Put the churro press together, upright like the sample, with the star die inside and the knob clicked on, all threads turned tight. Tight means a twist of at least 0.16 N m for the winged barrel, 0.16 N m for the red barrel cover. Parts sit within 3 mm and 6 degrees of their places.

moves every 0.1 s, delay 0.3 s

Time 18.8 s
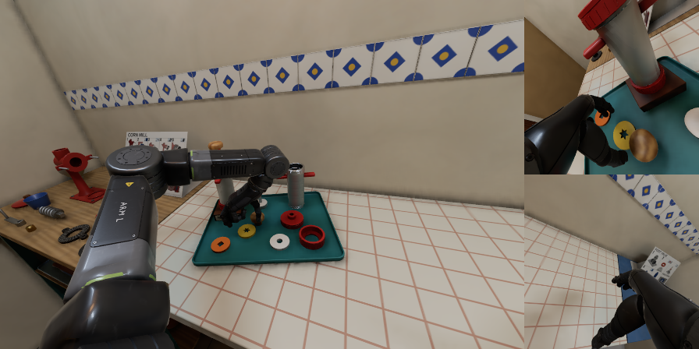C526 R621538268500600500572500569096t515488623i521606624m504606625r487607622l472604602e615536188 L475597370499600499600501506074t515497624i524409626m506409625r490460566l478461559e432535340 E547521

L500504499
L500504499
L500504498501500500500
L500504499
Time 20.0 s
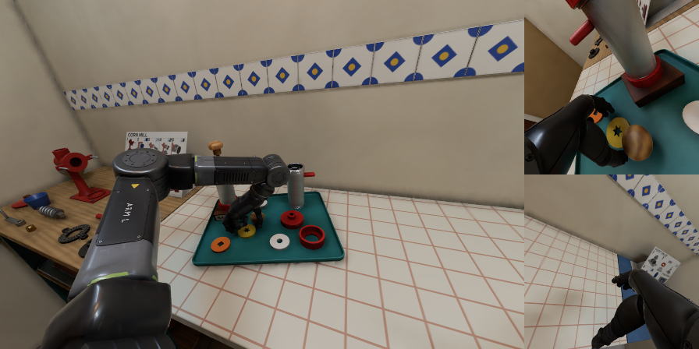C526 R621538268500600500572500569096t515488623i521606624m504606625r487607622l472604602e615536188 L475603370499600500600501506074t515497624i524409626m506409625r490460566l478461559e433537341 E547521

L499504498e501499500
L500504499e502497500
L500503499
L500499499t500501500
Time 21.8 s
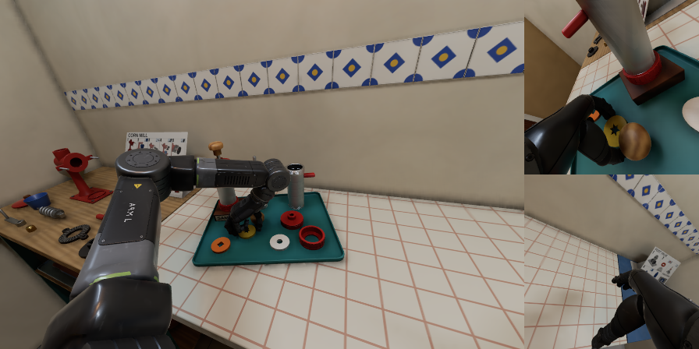C526 R621539268500600500572500569096t515488623i521606624m504606625r487607622l472604602e615536188 L476607370499600500600501506060t515491624i524417625m507417625r490460566l478461559e434538341 E547521

Lt500497500i500501500m500501500
Lt500492500i499502500m500502500r500499498l501499499
L500499499t500489499i499502499m500502499r500500497l501499497
L499496498
L496491495t501490499i500505499m499504499r500500497l501500497
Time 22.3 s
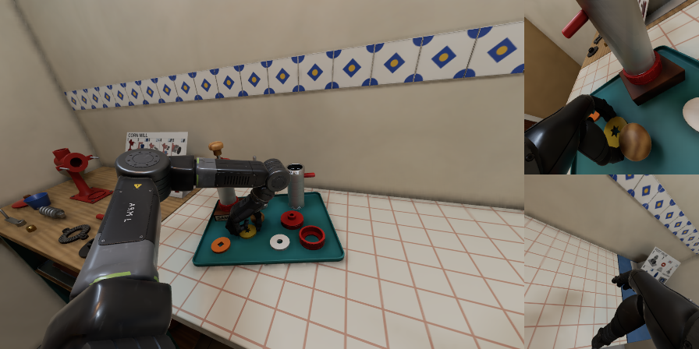C526 R621538268500600500572500569096t515488623i521606624m504606625r487607622l472604602e615536188 L476606370499600500600501506054t515490624i524421626m507421625r490460566l478461559e434538341 E547521

L496485493500504500500m499506499r500500497l500500498
L498480491500511500500r500500497l500500498
L504479486500516500500
L511481481500518500500t500491500r500500497l500499498
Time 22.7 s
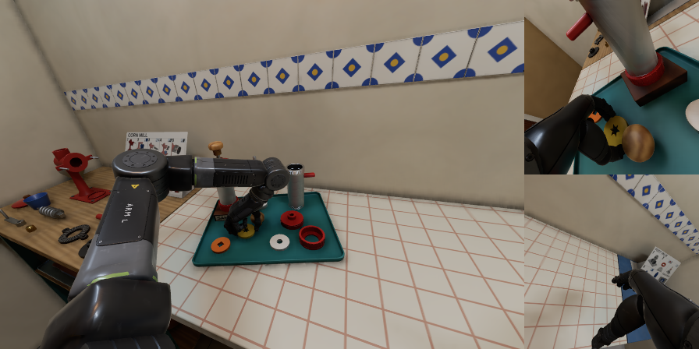C526 R621539268500600500572500569096t515488623i521606624m504606625r487607622l472604602e615536188 L475605369499600500600501506053t515488624i524420625m507420625r490460563l479460556e433538340 E547521

L515484476500518500500
L517487473500518500500
L517490470500519500500t500490499m500504499r500499498l500499498
L517493469500519500500e507489499
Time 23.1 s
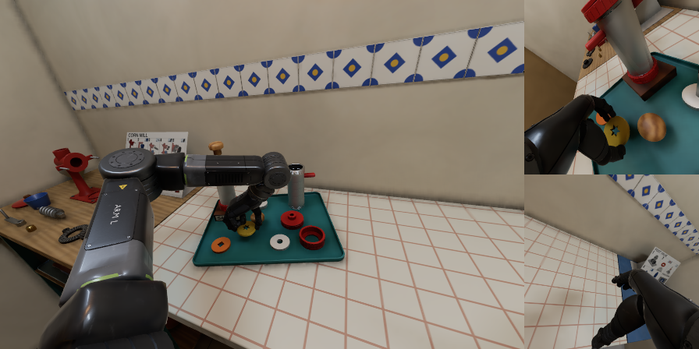C526 R621538268500600500572500569096t515488623i521606624m504606625r487607622l472604602e615536188 L477597363499600500598501483052t515488624i524421625m506421625r490460559l479460554e430536339 E547521

L519494469500519499500
L521494470499519500500r499499499
L524493474499519500500
L528493480499520500500
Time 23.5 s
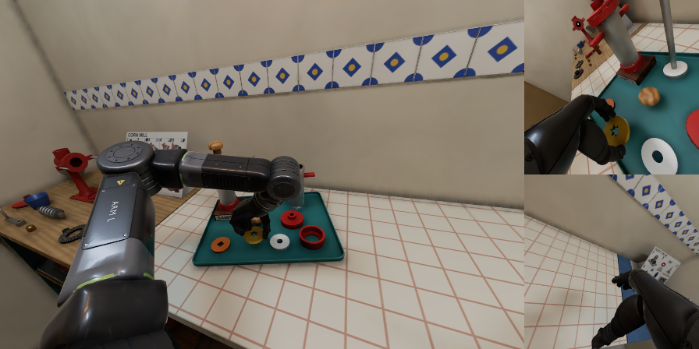C526 R621538268500600500572500569096t515488623i521606624m504606625r487607622l472604602e615536188 L484594353499600501592501460052t515488624i524421625m506421625r490459557l478459552e431533338 E547521

L532493489500520500500r500498499
L534493499500520499500e522488500
L533493507500520499500e519490499
L531494513500519499500e514495500
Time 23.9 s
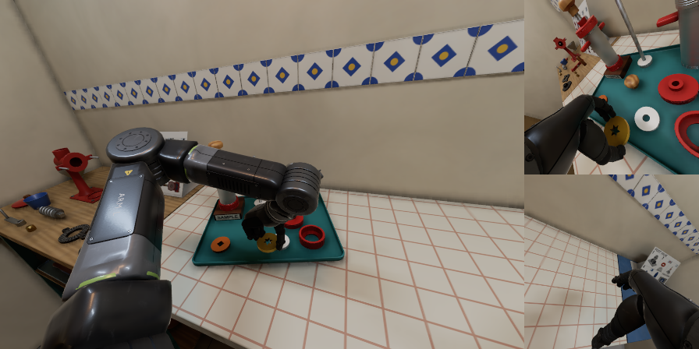C526 R621538268500600500572500569096t515488623i521606624m504606625r487607622l472604602e615536188 L495591342499600500575501433052t515488624i524421625m506421625r490459556l478458551e439527339 E547521

L530495517500519500500e512498501
L530496519500520500500e510499501
L529498519500520499500e507500501
L527501518500520499500
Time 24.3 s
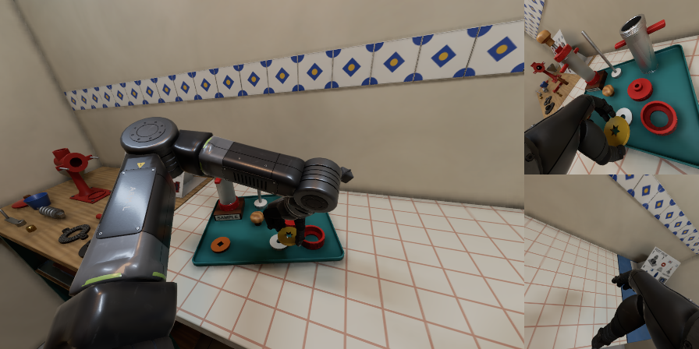C526 R621538268500600500572500569096t515488623i521606624m504606625r487607622l472604602e615536188 L509589346500600500553500415052t515488624i524421625m506421625r490457556l478458551e447523339 E547521

L521504515500520499500
L516506511500520499500
L510507508500519499500
L505507504501519499500e488517505
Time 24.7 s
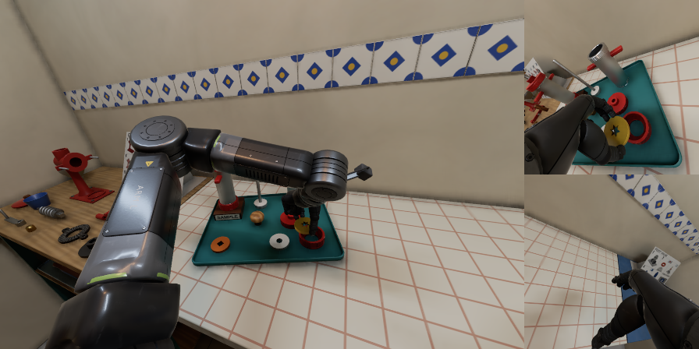C526 R621538268500600500572500569096t515488623i521606624m504606625r487607622l472604602e615536188 L521589353499600500527500404052t515488624i524421625m506421625r490457556l478458551e451523339 E547521

L501506501501519499500e483517504
L500504500500519499500e481514502
L500502500500519500500
L500501500500519500500
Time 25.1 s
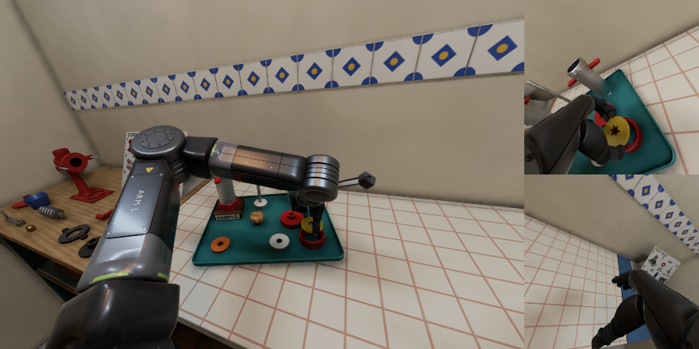C526 R621538268500600500572500569096t515488623i521606624m504606625r487607622l472604602e615536188 L525592356500600500499500400052t515488624i524421625m506421625r490457556l478458551e448528341 E547521

L499501499500518500500
L499500499500518499500
L499499499500515499500t499490499m501505499
L499499499500509500500
